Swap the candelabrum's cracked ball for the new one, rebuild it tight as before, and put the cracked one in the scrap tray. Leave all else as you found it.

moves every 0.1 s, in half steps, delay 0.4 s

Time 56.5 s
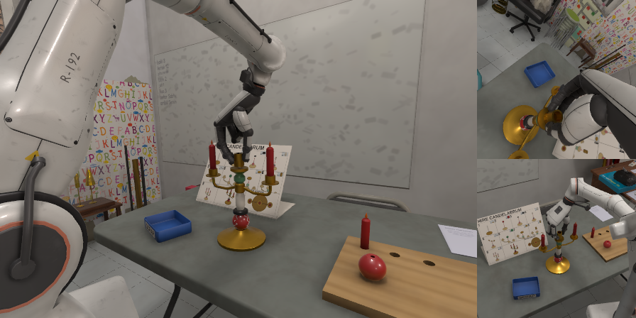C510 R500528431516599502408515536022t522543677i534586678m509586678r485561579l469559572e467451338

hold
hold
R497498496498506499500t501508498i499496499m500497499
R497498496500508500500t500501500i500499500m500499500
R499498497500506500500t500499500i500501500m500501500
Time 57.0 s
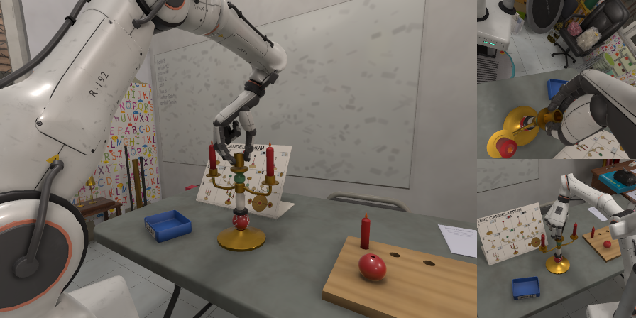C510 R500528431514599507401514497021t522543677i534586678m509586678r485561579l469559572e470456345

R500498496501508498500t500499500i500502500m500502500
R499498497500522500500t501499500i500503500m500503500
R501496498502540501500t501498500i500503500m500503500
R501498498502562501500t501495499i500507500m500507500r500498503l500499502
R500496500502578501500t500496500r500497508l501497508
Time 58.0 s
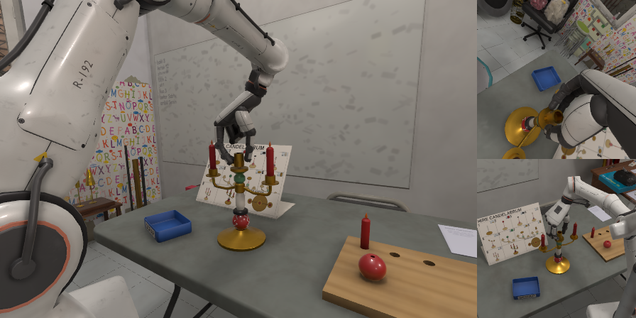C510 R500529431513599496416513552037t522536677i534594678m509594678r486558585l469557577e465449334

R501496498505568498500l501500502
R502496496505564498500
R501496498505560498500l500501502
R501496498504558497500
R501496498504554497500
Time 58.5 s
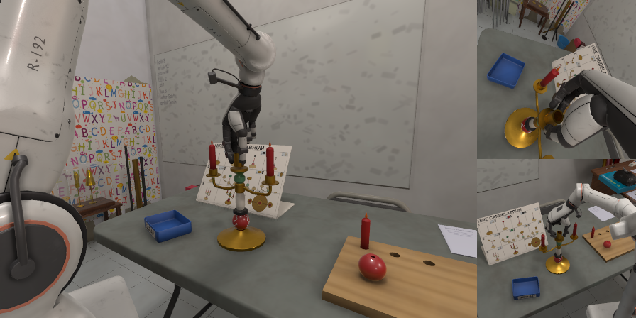C510 R501529431505599490483511598036t522538677i534595678m509595678r486557593l470554583e455443320

R501496498505552496500
R502498496502552496500
R501498498502554496500
R501498498502554496500
R501496498502558496500
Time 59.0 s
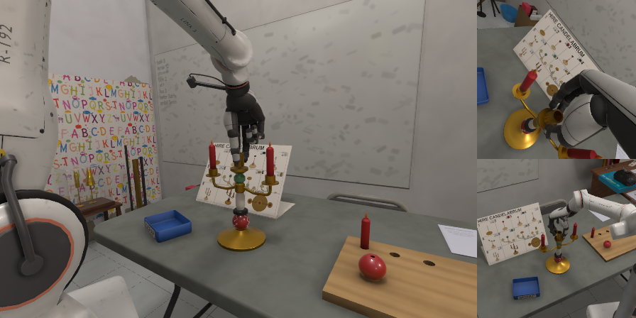C510 R501528431499600491532508594036t522538677i534595678m509595678r486557594l469555584e449441313

R502496496502564496500
R502498496500568496500
R501498498500576496500
R501498498500588496500
R499500497500596496500
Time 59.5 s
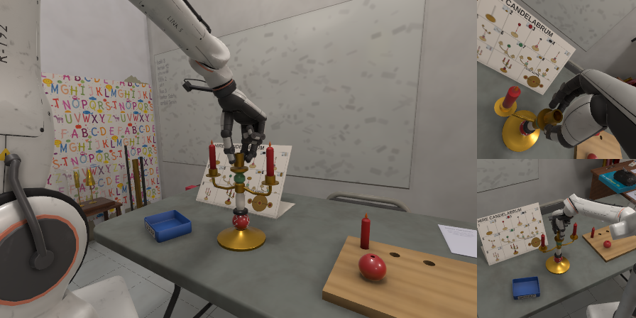C510 R501528431496600495575506565036t522538677i534595678m509595678r486557594l469555585e448441314

R499500497498600495500
R498500499497596496500
R498502499496596498500
R499502497496592498500
R498502499496584498500
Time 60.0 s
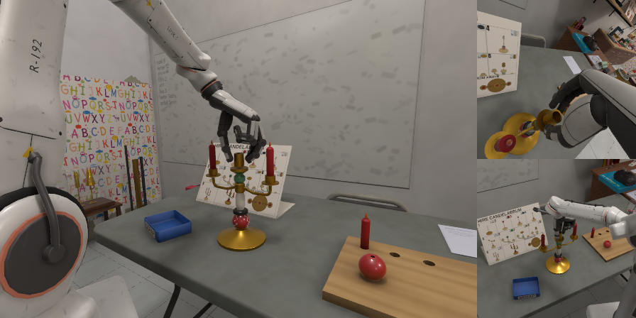C510 R501528431497600501598503480036t522538677i534595678m509595678r486557594l469555585e450446332

R496502498496578500500
R499502497497570501500
R499502497497560501500
R499502497497542501500
R498504499499518502500
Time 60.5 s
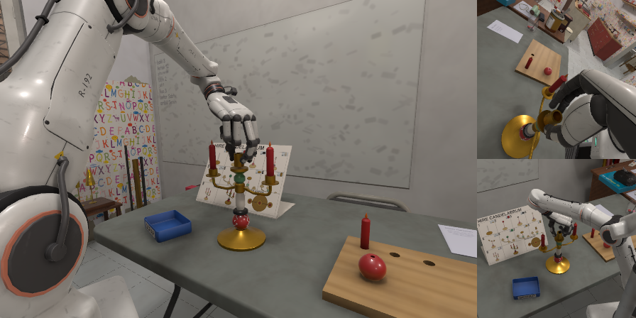C510 R501528431500600501551501414036t522538677i534595678m509595678r486557594l469555585e456458355

R499502497
hold
hold
R499498497500496500500t499506500i499494500m500494500
R499498497500492500500
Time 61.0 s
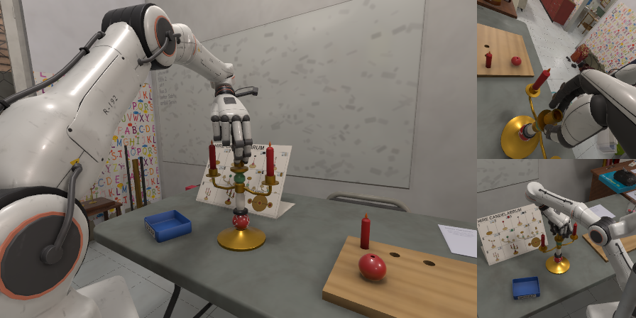C510 R501528431501600500521500402036t522538677i534595678m509595678r486557594l469555585e461466363

Rt500506500i500494500m500494500
R500498496500496500500t500506500i500494500m500494500
R502498496500496500500t500500499i500494500m500494500
Rt500500499i500497499m500499499
R499500497500498500500t501508498m500498498r500500499l501500499
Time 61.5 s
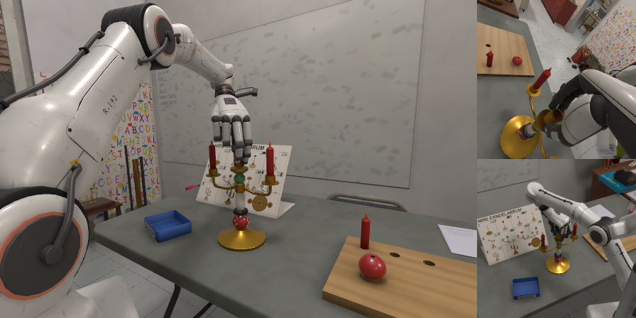C510 R501528431500600500524500403026t521542677i533590678m509590678r486557594l469555585e460465362

R499498497500496500500t501514497i499497498m499496497r500500496l501501497
Rt501517496i499495498m499494498l501501496
R500498496503494499500t501515496i499494498r500500496l501501496
R500498496501484498500r500500496l501501496
R500496496500470500500r500500496
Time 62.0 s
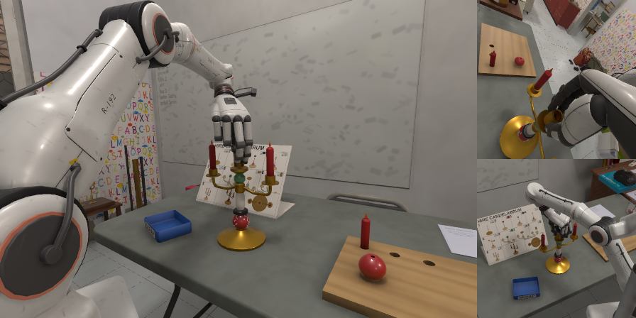C510 R501528431500600500528500404022t522543677i534587678m509587678r486557593l470556583e460464362

R500496496500448500500r500501496l500501497
R500496496500430500500r500501496l500501497
R502496496501420498500
R502496496501414498500t500514496r500501496l500501497
R502496496501412498500
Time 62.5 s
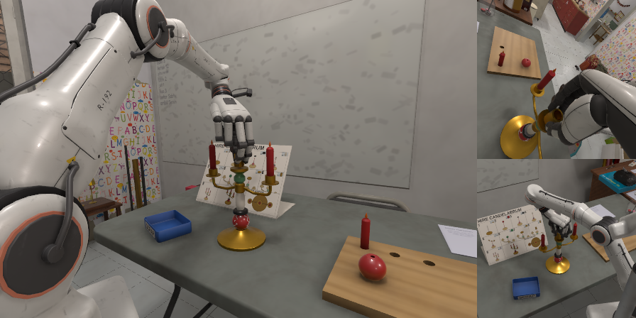C510 R501528431500600500550500413021t522544677i534586678m508586678r486557586l470557577e456459356

R502496496501408498500
R502496496503406499500i499495499r499502498l500501498
R502496496502408501500
R502496496502406501500
R502498496504416500500
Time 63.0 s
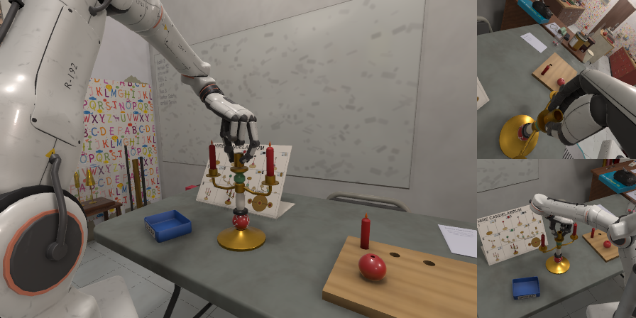C510 R501529431500600499595500469021t521543677i534586677m508586678r486558581l469559573e449446334

R500498496504426500500
R500498496504434500500
R502498496504442502500
R502498496504448502500
R502498496502452501500
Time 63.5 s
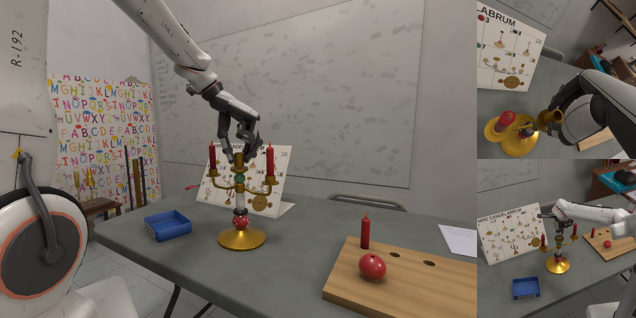C510 R501528431500600499583501556021t521544677i534586678m508586678r486560580l469560572e447441313

R502498496502454501500
R502500496502454501500
R501500498504456502500
R501500498503456504500
R501500498501454503500
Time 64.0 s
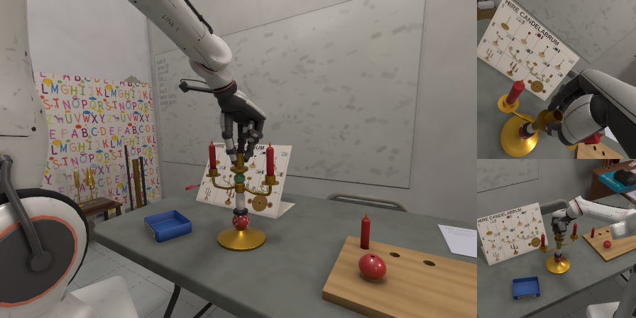C510 R501528431501600499546501589021t521544676i534586678m508586678r485560580l469560572e447441309

R499500497501448503500
R499498497501444503500
R501498498501440503500
R501500498501436503500
R501500498501428503500
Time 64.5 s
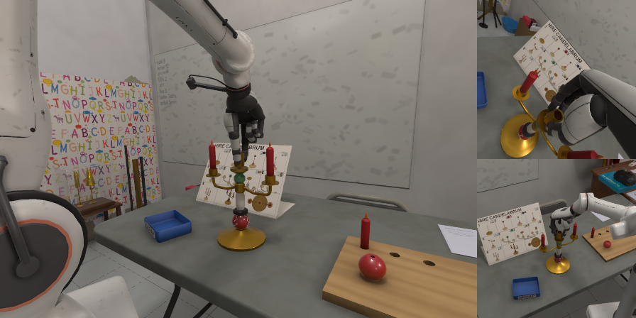C510 R501528431501600500503500600021t521544676i534586678m508586678r485560580l469560572e450442313

R501498498498420504500
R501498498498418504500
R501500498498424504500
R499500497498436504500
R498498499498460504500
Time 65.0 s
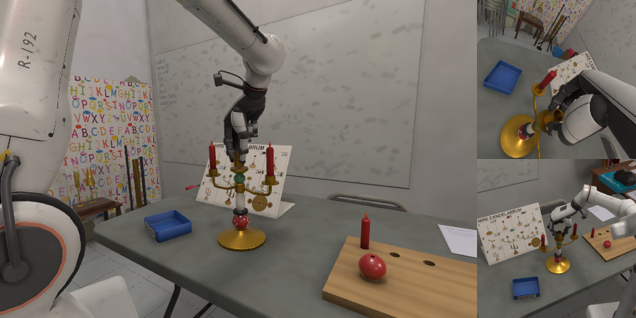C510 R501528431502600501448500586021t521544676i534586678m508587678r485560580l469560572e462446326

hold
hold
hold
hold
R499496497i498493498r500501499
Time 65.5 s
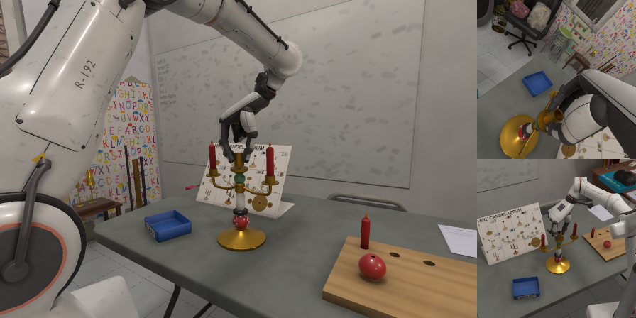C510 R501528431501600501411500546021t521544676i534586678m508587678r485560580l469560572e471452338

R499494497
R499490497
R499490497
R499492497
hold
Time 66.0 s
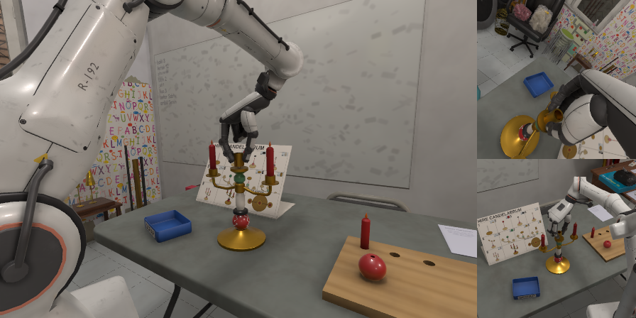C510 R501528431500600500411500546021t521544676i534586678m508587678r486560579l469560572e471453339

hold
R497482492
R496466482
R489460456
R486464427
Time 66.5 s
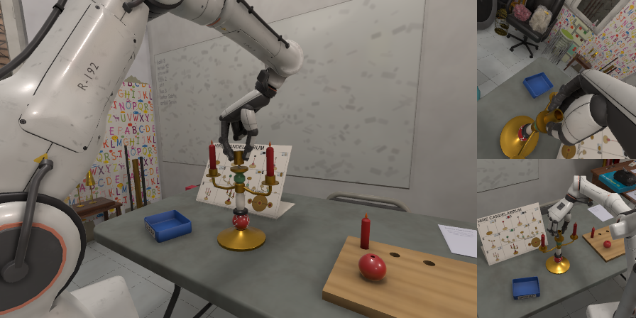C510 R501527431500600500411500546021t520544676i533586678m508587678r486561579l469560572e471453338

R496466408500508500500
R513474401497518501500
R542486411497526501500
R569498423497530501500
R588514440497534501500
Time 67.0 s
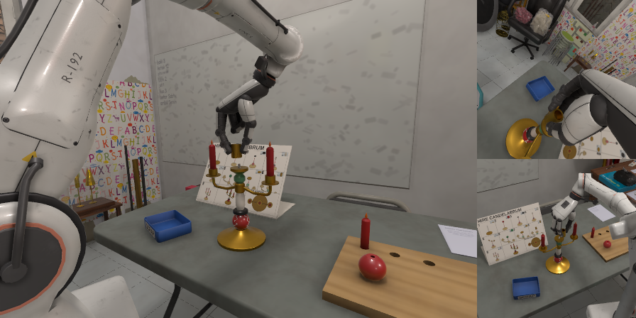C510 R499518417501600502412500548021t520544676i533586678m508587678r486561579l469560572e464446326

R591528455497536501500
R587542464497536501500
R579554465498536499500
R568566465499536497500
R555578463499536497500
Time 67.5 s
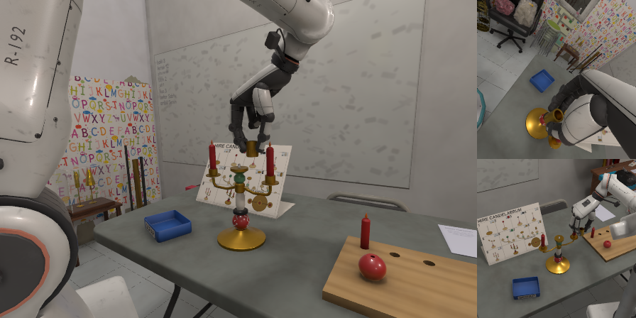C510 R515518399500600501428499569021t520544676i533586678m508587678r486561579l469560572e462444317

R540590467500534496500
R527598474500530496500
R516602483500524496500
R507598490502518496500t503513497m501494497
R500592496502510496500
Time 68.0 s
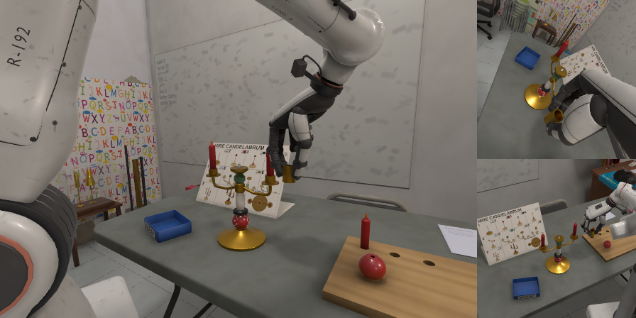C510 R535539389499600500458499591021t520544676i533586678m508587678r486561579l469560572e467445316

R499586497
R498586499
R498584499
R496580498
R497574501
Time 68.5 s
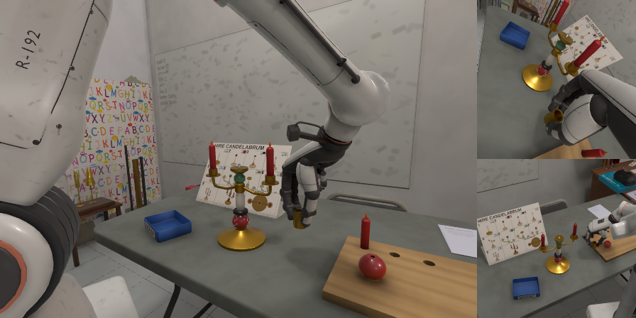C510 R537565387499600500471500596021t521544677i533586678m509586678r486561579l469560572e474447318

R497554501
R498534499
R498512499
hold
R498498499
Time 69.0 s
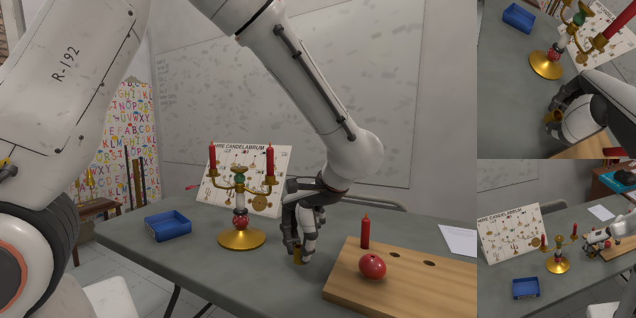C510 R537584387500600500471500596021t521544677i533586678m509586677r486561579l469560572e484453323

hold
hold
hold
hold
R498500499
hold
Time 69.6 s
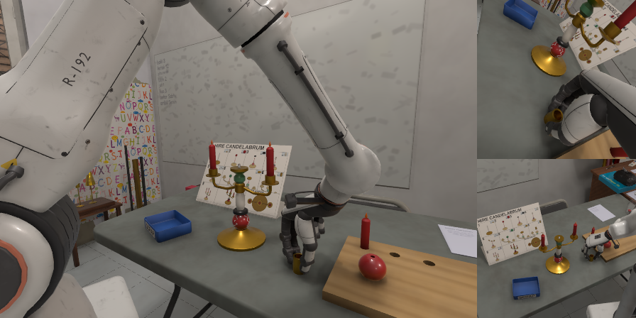C510 R537588387500600500471500596021t521544677i533586678m509586677r486561579l469560572e484453323

hold
R498498499500496500500t500510498i499495498m500496499
Rt500503499i500498499m500499499
Rt500499500i500501500m500501500
R498498499i500502500m500501500
R500496500500502500500t500499500i500502500m500502500
R498494499500504500500t500498500i500503500m500503500
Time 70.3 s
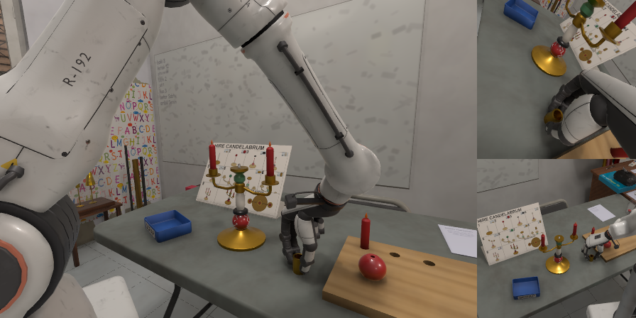C510 R537588387500600500469500595021t521544677i533586678m509586678r486561579l469560572e485453324

R498476499t500495500i500506500m500506500r500499502l500499502
R499454497t500490499i500511500m500511500r500496504l501496504
R501430498t500486499i500515500m500515500r500497509l501498505
R501416498t500484500i500517500m500517500r500499506l501498508
R500406500t500486500i500515500m499515500r500500504l501499507
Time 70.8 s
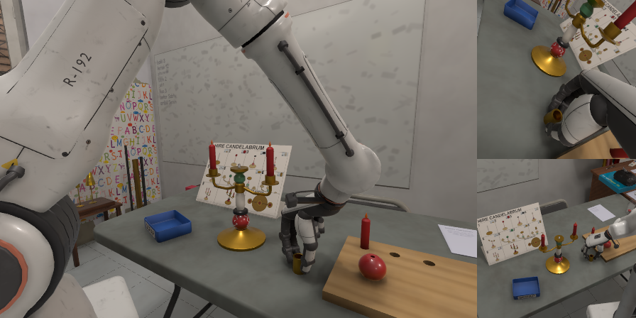C510 R537586387500600500471500596030t521540677i534591678m510591677r486560580l469559572e483452323

R498406499r500500503l501499505
R498408499r500500503
R501406498r500500503l500500503
R500404500499502502500r500500503
R495402504499506502500r500500503
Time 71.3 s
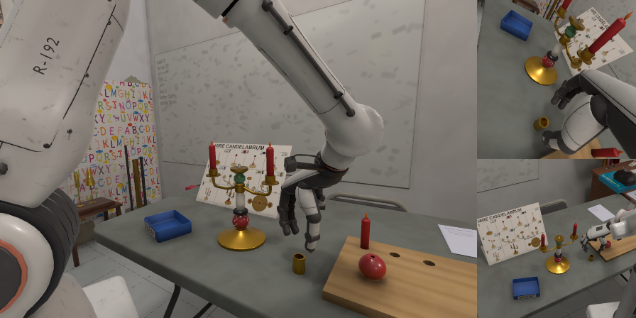C510 R537566388501600501471500596070t521521676i534612678m509612678r486557588l469556581e472447317

R486400510499510502500l501500500
R476400517499512502500
R458404521499514502500r500500501
R441418519497516501500
R423432514498518499500
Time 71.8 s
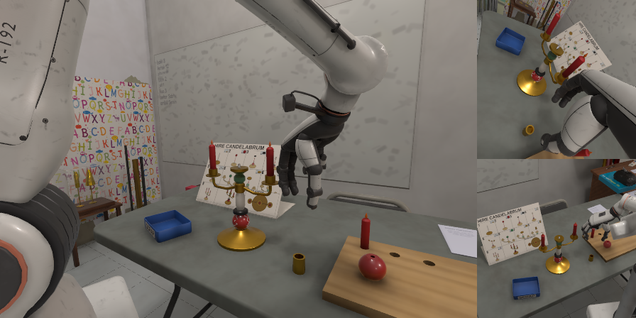C510 R536540388501600501474499597075t521518676i534614678m509615678r486557593l469555585e461443312

R409446506500520500500
R400462502502520501500
R400474502502518501500
R401486512500516500500
R413496529500516500500
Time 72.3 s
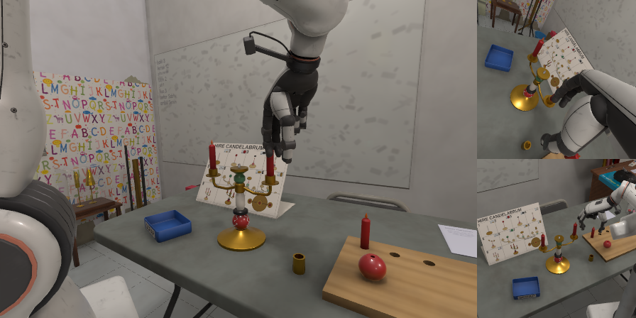C510 R518516393501600499492501600075t521518676i534614678m509615678r486557594l470555585e442441302

R442506555501514503500
R472514580501512503500
R499520597502512501500
R518522600502512501500
R531522595
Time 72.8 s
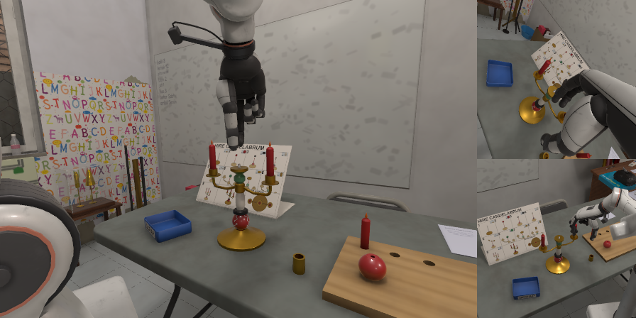C510 R495513398501600500507500600075t521518676i534614678m509615678r486557594l470555584e431443288

R536524587
R529524560
R521520538
R512510515
R505502503
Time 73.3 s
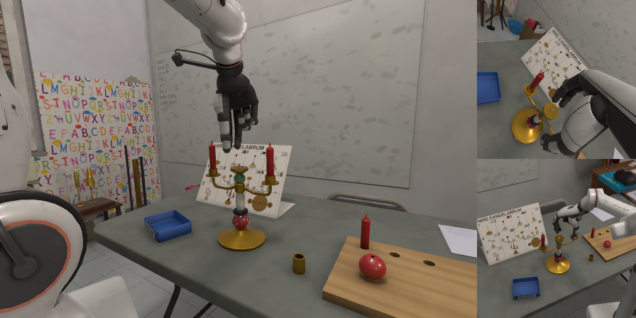C510 R498519426499600498515502599075t521518676i534614678m509615678r486557594l470555584e446441306

hold
hold
hold
hold
hold
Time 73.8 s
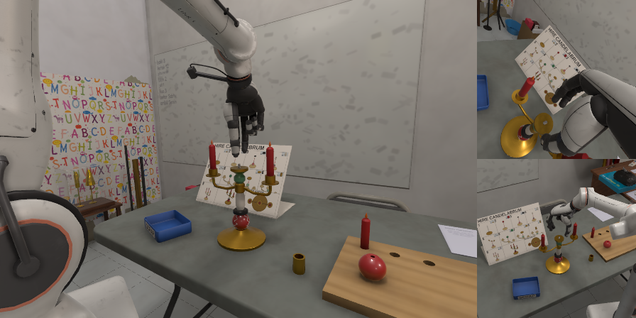C510 R500522431500600499516501599075t521518676i534614678m509615678r486557594l470555584e448441311

R504498497
hold
hold
hold
R499510497t500505500i500495500m500496500
R500522496
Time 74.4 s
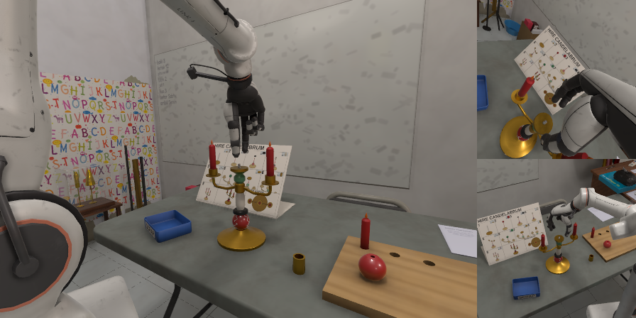C510 R501522431500600500516500599075t521518676i534614678m509615678r486557594l470555584e448441311

R502532496t500505500i500495500m500496500
R502540496t500504500i500495500m500496500
R501542498t500504500i500495500m500496500
R499536497i500495500m500496500
R499528497t500503500i500495500m500496500
R499518497t500503500i500495500m500496500
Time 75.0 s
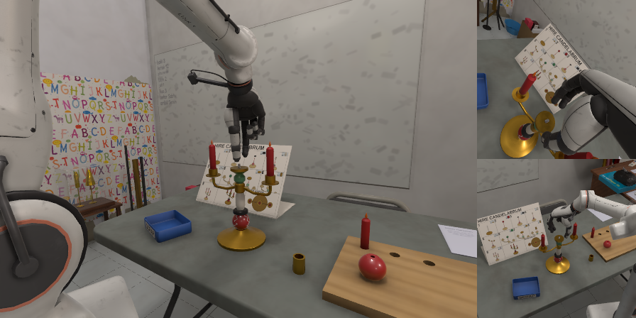C510 R501528431500600500515500599065t521523676i534609678m509610678r486557594l470555584e449441312

R501508498t500504500i500495500m500496500
Ri500495500m501496500
Rt500504500i500499500m501496500
Rt500499500i500501500m500496500
Rm500496500
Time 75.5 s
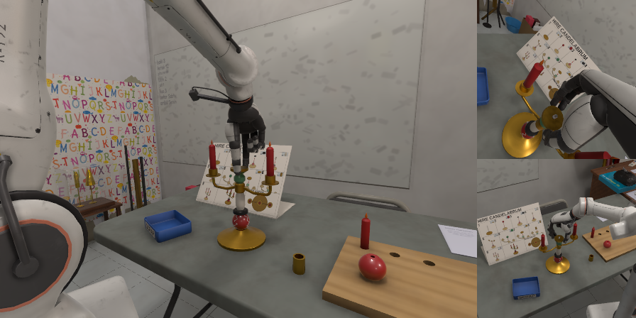C510 R501536431500600500516500599052t521528676i534600678m508603677r486557594l470555584e450442314

Rt500505500i500496500m500499500
Rt501515498i499492499m500495499r500500496l500501497
Rt502524495i499488497m499491497l501500496
Rt502525494i498487497m499489496r500500496l501501496
Rt502526494i498485497m499487496r500500496l501501496
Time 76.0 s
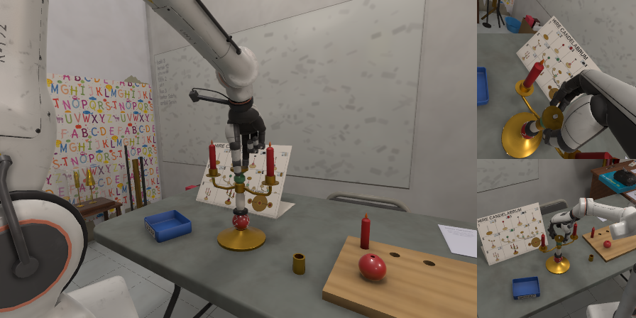C510 R501536431500600500516500599050t521528677i534600678m509599678r486557594l470555584e450442314

R499494497r500500496
R499474497r500501496l500501497
R501454498m500488496r500501496l500501497
R504444500
R511448506r499501496l500501497
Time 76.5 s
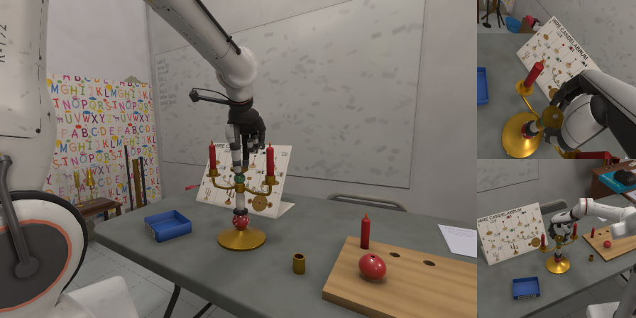C510 R501536431500600500516500599046t521531676i534599679m508598678r486557587l470557578e450442314

R533460524
R556474543r499501497l500501497
R579490548500500500500
R590500543r500502498
R599516522
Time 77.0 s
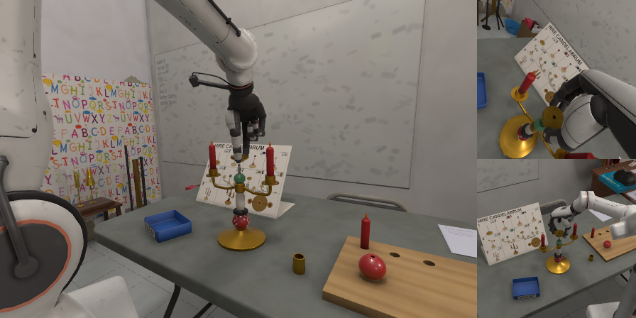C510 R504523434500600500516500599046t521531676i534598679m509598678r486558582l469559574e451442314

R598532499
R589550477503500499500
R576560463503498499500
R568574456
R561580462
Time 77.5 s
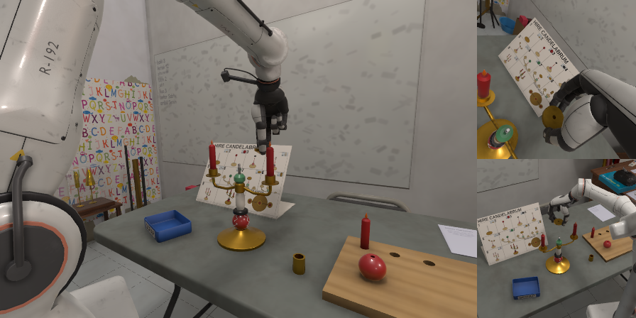C510 R526525443500600499515501599046t521531676i534598679m509598678r486560579l469559572e465448330

R552586469501500498500
R549592476501498498500
R542594484
R538598488
R529602492
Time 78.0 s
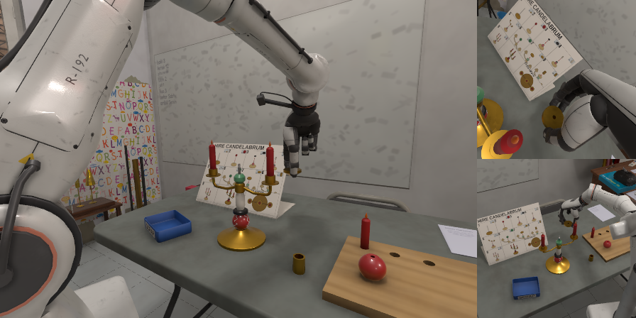C510 R547547433500600500514500599046t521531676i534598679m509598678r486560579l469559572e476452333

R522600493503498499500
R513594496
R507584499
R501560498
R498534499
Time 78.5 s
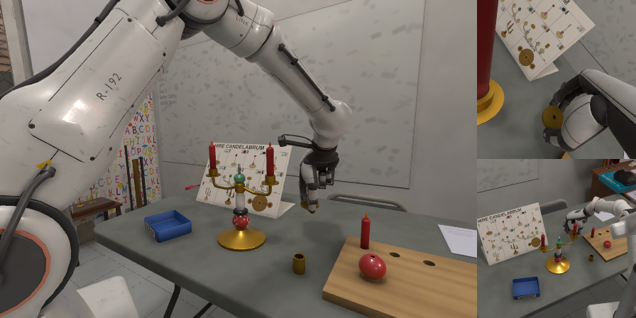C510 R557572431499600499513501599046t521531676i534598679m509598678r486560579l469559572e488462340

R498512499
R498502499
hold
hold
R498500499500498500500t501513497i499493498m500494498
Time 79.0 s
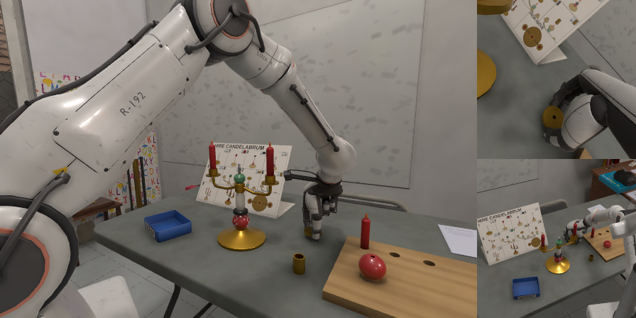C510 R559589431500600500512500599046t521531676i534598679m509598678r486560579l469559572e494468343

R498500499500496500500t501500500i500500501m500499500
Rt500499500i500501500m500501500
R499498497500500500500t500499500i500502500m500502500
R499498497500502500500t500499500i500502499m500502500
R499494497t500498500i500503500m500503500
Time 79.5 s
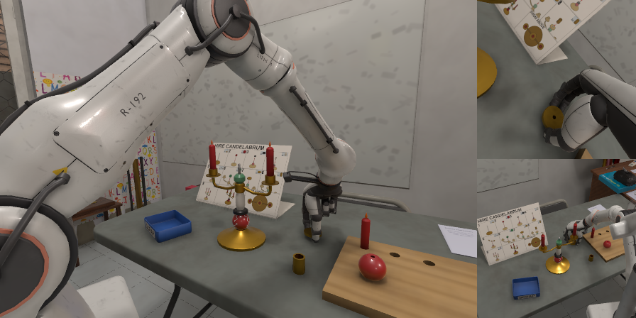C510 R559589431500600500511500599048t521529676i534599679m509599678r486560579l469559572e494468343

R498474499500502500500t500496500i500506500m500506500r500500504l501498504
R498452499t500498500i500505500m500505500r500498505l500498504
R494424499t501500500i500502499m500503500r500498510l501498508
R485406499t500501500l501498506
R475398500500502500500l500500504
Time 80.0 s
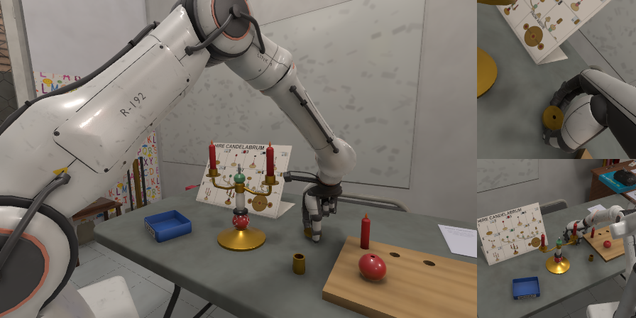C510 R558586431500600500512500599057t521526677i534605679m509604678r486560582l469558574e493467343

R464398504r500500503l500500502
R454402510r500500503l500500503
R449408516497502501500l501499503
R444412525r500499502
R441414530
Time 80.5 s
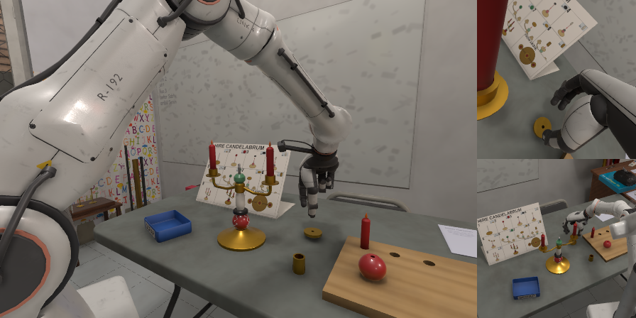C510 R553563431500600501513499599058t521527677i534605678m509606678r486558590l469556581e482457336

R438420533
R432424535500502500500
R422432529
R415444516
R406458494499500502500
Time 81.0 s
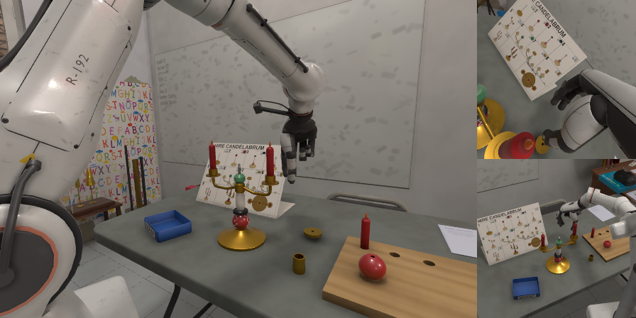C510 R538540438500600500514500599058t521527677i534605678m509606678r486557594l470555584e470450332

R404472472
R409488455
R424502447
R444514455
R468520470499500502500
